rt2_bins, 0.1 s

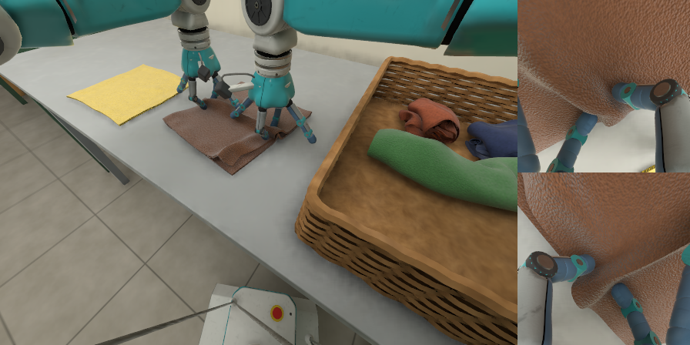R 478 36 17, 1 -1 -100, 95 -33 1, 25, tips 0 -19 121, 93 0 111, 0 19 121, -95 0 110. L 568 207 17, -1 1 -100, -95 32 1, 23, tips 0 19 121, 95 0 110, 0 -18 120, -93 0 111. Base. Head 9 52. Camera 151 11 280, 61 9 -78, 15 -99 0

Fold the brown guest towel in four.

0 128 128 128 128 128 128 248 128 130 127 126 128 129 128 125 126 129 128 129 128 128 128 128 128 128 255 128 126 127 127 128 129 128 130 127 129 128 129 128 128 128 128 128
